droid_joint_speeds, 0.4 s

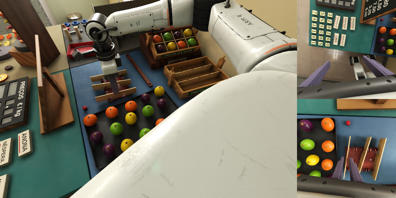R joints 93 38 -104 86 -86 78 -20, 521 -212 66, 0 1 -100, 92 -39 0, 20. L joints 129 57 -104 117 117 -98 59, 364 249 279, 0 0 -100, 0 -100 0, 128. Torso joints 348. Base. Head -42 52. Camera 126 -50 510, 46 -41 -79, -67 -74 0

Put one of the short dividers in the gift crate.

[-0.08, -0.02, -0.02, -0.04, -0.05, -0.07, -0.02, 0.84, 0.00, 0.00, 0.00, 0.00, 0.00, 0.00, 0.00, 0.00, 0.000, 0.000, 0.000, 0.000, 0.00, 0.00]
